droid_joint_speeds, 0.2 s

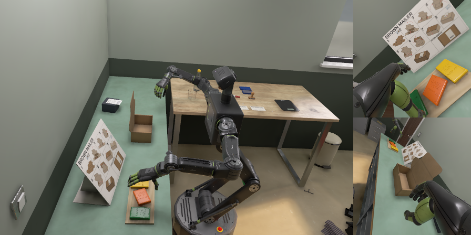R joints 6 82 16 97 119 -79 -46, 403 -407 200, 11 14 -98, 56 81 18, 36, tips 15 21 124, 21 72 125, 4 72 125, -13 73 121, -28 75 110. L joints 73 84 -67 87 95 -53 -10, 506 501 139, 11 -3 -99, -98 18 -12, 96, tips 15 18 119, 21 -113 119, 4 -115 120, -13 -115 116, -28 -113 96. Torso joints 402. Base. Camera 498 1510 1130, -10 -86 -50, -99 7 9

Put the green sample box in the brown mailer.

[0.00, 0.00, 0.00, 0.00, 0.00, 0.00, 0.00, 0.63, 0.000, 0.000, 0.000, 0.000, 0.000, 0.000, 0.000, 0.000, 0.000, 0.000, 0.000, 0.000, 0.000, 0.000, 0.000, 0.09, -0.16, -0.12, -0.74, 0.04, 0.04, -0.22, 0.00, 0.000, 0.036, -0.012, 0.000, -0.018, -0.004, 0.002, -0.007, 0.001, 0.000, 0.000, 0.000, 0.000, 0.000, 0.000, -0.001, 0.000, 0.000, 0.00]
